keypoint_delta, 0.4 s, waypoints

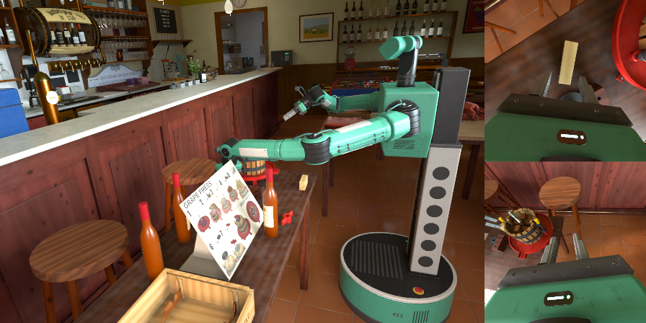R 224 382 1707, -81 58 8, 10 0 100, 33. L -107 593 1302, -16 94 29, 87 0 49, 56. Base. Camera 665, -2 35 94, 100 6 0

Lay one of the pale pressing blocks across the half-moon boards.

R500500500500500500500500500 L498533509500500500500500500 B500500500
